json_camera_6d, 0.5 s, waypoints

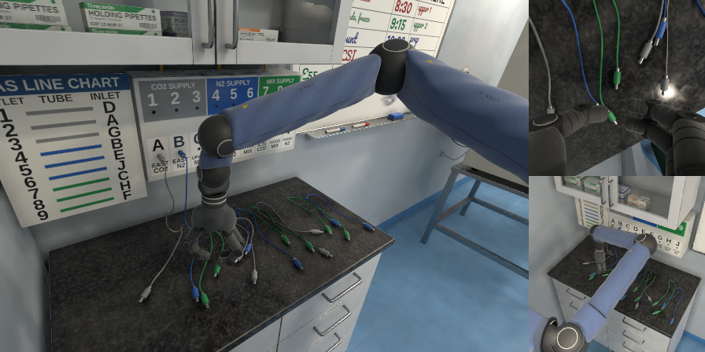R -136 227 734, -7 91 40, 100 9 -3, 23, tips 0 -23 158, 15 22 160, -15 22 160. Base. Camera 644, 7 -88 -47
{"arm": {"position": [-0.136, 0.227, 0.734], "rotation": [0.066, -0.400, 0.914, 0.995, 0.094, -0.030], "gripper": 0.023, "thumb": [0.000, -0.023, 0.158], "index": [0.015, 0.022, 0.160], "middle": [-0.015, 0.022, 0.160]}, "base": [0.000, 0.000, 0.000]}

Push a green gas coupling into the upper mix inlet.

{"arm": {"position": [-0.139, 0.266, 0.809], "rotation": [0.058, -0.402, 0.914, 0.995, 0.093, -0.023], "gripper": 0.023, "thumb": [0.000, -0.024, 0.158], "index": [0.015, 0.023, 0.160], "middle": [-0.015, 0.022, 0.160]}, "base": [0.000, 0.000, 0.001]}
